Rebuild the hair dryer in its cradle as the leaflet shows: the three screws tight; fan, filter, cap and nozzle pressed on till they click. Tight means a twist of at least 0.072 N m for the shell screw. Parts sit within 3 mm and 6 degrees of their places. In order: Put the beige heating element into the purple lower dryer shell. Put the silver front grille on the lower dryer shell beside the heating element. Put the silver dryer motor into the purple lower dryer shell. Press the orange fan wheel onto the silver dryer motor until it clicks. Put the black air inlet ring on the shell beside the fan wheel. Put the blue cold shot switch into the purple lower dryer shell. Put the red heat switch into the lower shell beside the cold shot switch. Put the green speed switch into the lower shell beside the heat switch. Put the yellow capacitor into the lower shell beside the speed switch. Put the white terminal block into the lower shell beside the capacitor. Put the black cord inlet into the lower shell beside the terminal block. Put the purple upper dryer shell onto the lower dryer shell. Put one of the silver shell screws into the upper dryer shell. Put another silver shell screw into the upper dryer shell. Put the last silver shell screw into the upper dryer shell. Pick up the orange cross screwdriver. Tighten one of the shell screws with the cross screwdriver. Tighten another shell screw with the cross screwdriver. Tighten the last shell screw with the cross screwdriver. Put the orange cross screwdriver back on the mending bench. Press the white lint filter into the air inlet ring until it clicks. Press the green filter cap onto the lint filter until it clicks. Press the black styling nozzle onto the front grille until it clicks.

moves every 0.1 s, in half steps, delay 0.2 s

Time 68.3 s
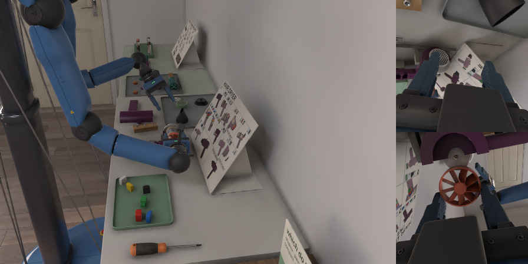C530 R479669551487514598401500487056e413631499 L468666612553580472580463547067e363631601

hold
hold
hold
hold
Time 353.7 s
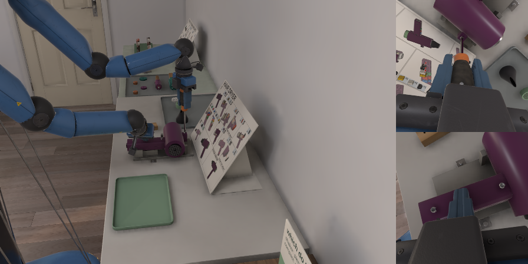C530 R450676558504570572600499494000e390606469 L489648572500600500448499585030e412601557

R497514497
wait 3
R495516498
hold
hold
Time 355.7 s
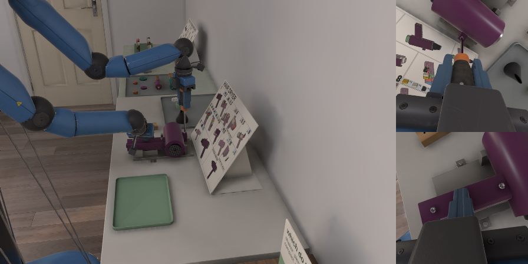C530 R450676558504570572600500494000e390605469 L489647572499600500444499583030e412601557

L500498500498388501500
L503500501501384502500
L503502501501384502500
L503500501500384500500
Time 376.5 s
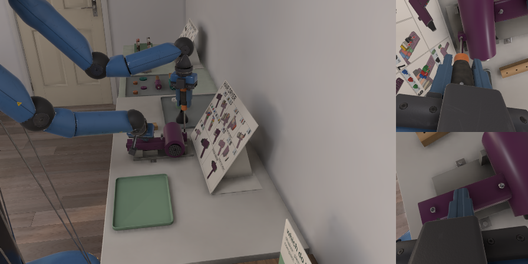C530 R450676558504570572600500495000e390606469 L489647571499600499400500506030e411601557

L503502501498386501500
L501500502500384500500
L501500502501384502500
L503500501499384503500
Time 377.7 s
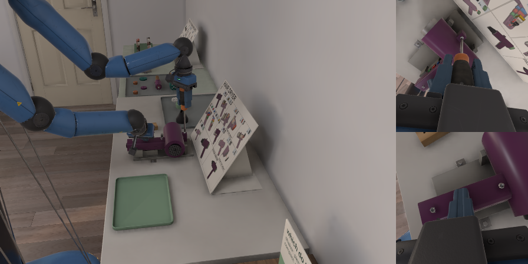C530 R450676558504570572600500495000e390606469 L489647572501600501585499447030e411601557

L501500502498384501500
L501502502501386502500
L501506502501392502500
L500510500500432500500
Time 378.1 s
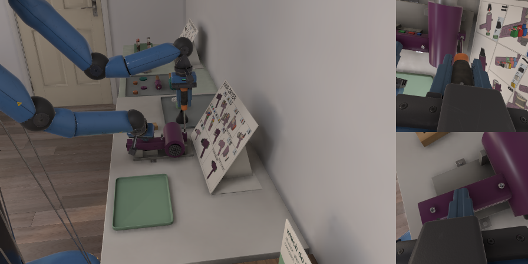C530 R450676558504570572600500495000e390606469 L489647572500600501595500532030e411601557

L500512500500484500500
L501510502500540500500
L501506502500580500500
L503506501500596500500
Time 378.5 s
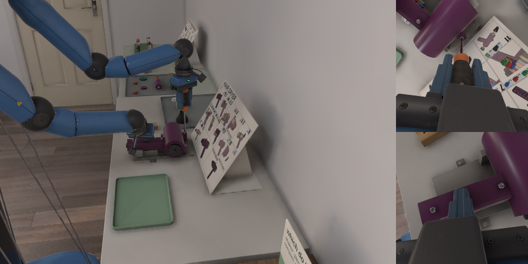C530 R450676558504570572600500495000e390605469 L489648572500600501578499562030e411601557

L503506501503600501500
L503506501503602501500
L503506501500602500500
L503506501500602500500
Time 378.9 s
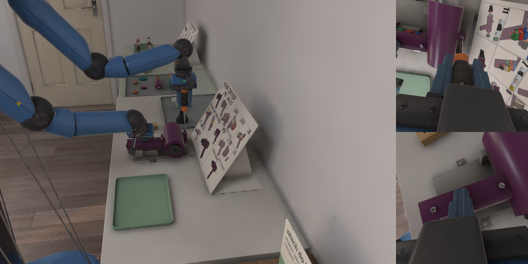C530 R450676558504570572600500494000e390605469 L489648572501600501600499496030e411601556

L503506501500600500500
L503506501502600499500
L502506499502602499500
L503506501500602500500
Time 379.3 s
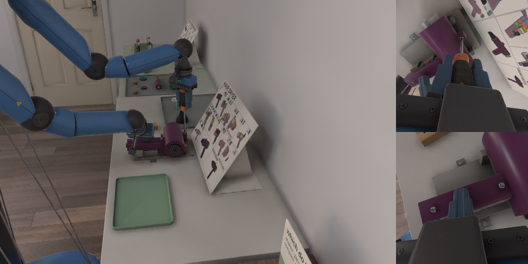C530 R450676558504570572600500495000e390606469 L489648572501600500570499428030e411601557

L503506501500594500500
L501506502500558500500
L501506502500522500500
hold
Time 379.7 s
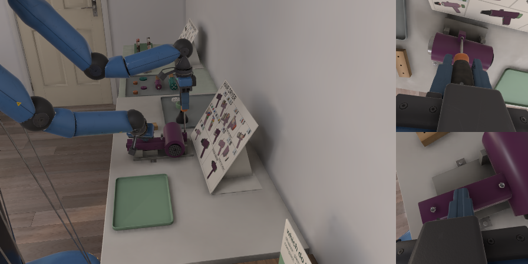C530 R450676558504570572600500495000e390605469 L489648572501600500508500400030e411601557

hold
hold
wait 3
L503506501500532500500
L503506501500566500500
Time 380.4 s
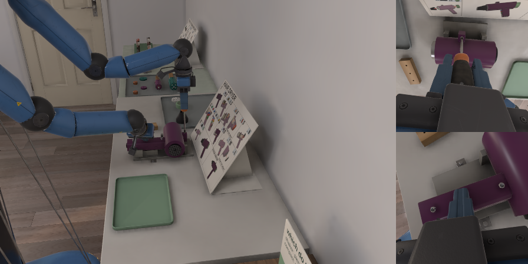C530 R450676558504570572600500495000e390605469 L489648572501600500504500400030e411601557

L503506501500578500500
L503506501500578500500
L503506501500578500500
L501506502500576500500
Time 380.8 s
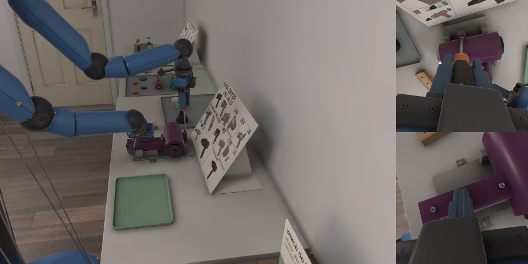C530 R450676558504570572600500495000e390605469 L489648572501600500459500409030e411601557

L500506500499558498500
L503502501500482500500
hold
hold
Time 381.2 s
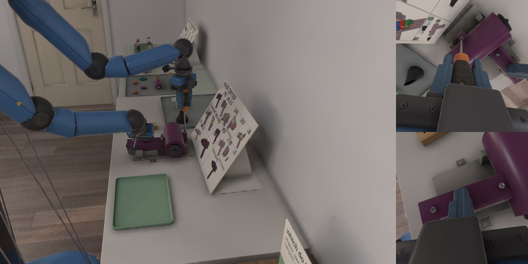C530 R450676558504570572600500495000e390606469 L489648572501600499426500432030e411601557

hold
hold
hold
L503502501500516500500
R495512498 L503504501500532500500
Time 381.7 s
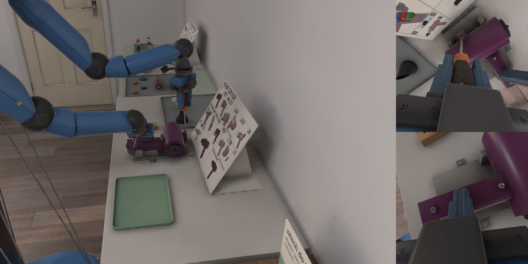C530 R450676558504570572600500495000e390606469 L489648572500600499436500423030e411601557

L503504501500536500500
L503504501500534500500
R497514497 L503504501500522500500
hold
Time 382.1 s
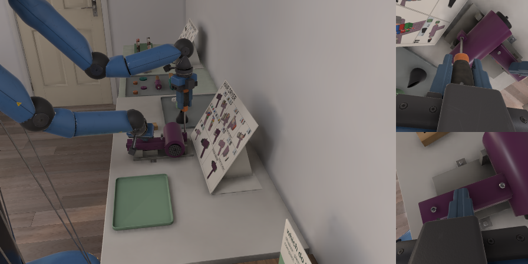C530 R450676558504570571600500495000e390606469 L489648572500600499420499441030e412601557

hold
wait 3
L503504501500490500500
L503502501500480500500
hold
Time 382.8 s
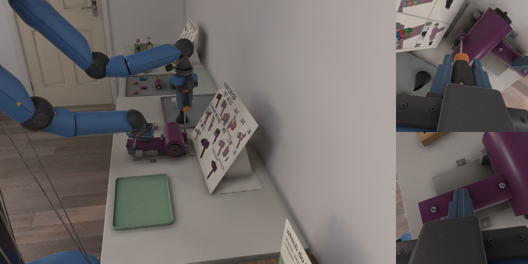C530 R450676558504570572600500495000e390606469 L489648572500600499418499442030e412601557

L503502501500496500500
R497512497 L502496499
L503490501
L506488504
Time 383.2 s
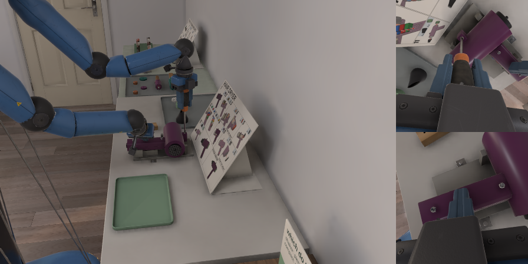C530 R450676558504570572600500495000e390606469 L489648572500600499423499436030e412601557

L507490506
L506496504500498500500
hold
hold
